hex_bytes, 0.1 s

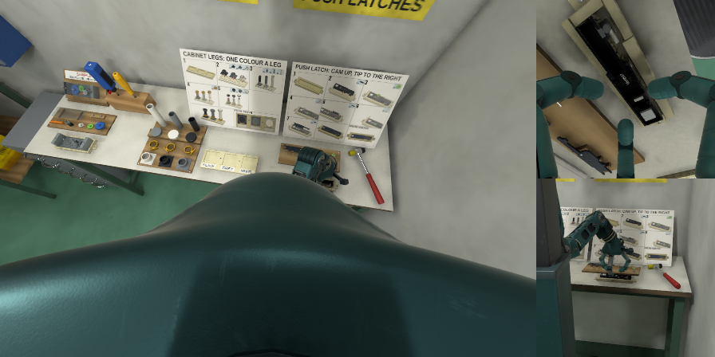R 195 747 300, 0 100 3, -94 1 -34, 50, tips 0 -33 137, 29 17 137, -29 17 136. Camera 774, 0 93 37, 100 0 0

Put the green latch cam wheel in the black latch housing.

7FE8007F6800800800AAB800800800800800800800800800
